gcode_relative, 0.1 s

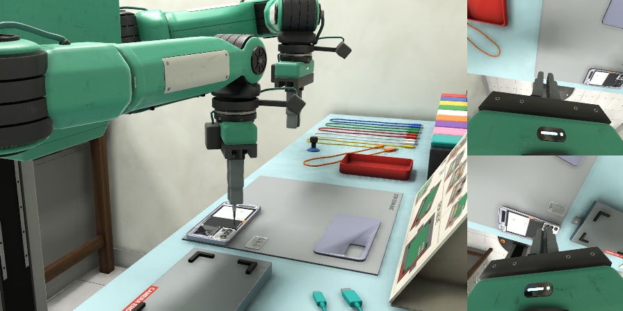R 513 -84 68, 0 0 -100, 52 -85 0, 8. L 521 198 132, -1 0 -100, -1 -100 0, 8. Base. Camera 807 -786 337, -38 89 -26, 92 39 0

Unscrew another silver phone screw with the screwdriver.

T1 G91 G1 X0.3 Y-0.4 Z1.0 A-0.1 B0.1 C-12.5 S0.0
T2 G91 G1 X0.0 Y0.0 Z0.0 A0.0 B0.0 C0.0 S9.2
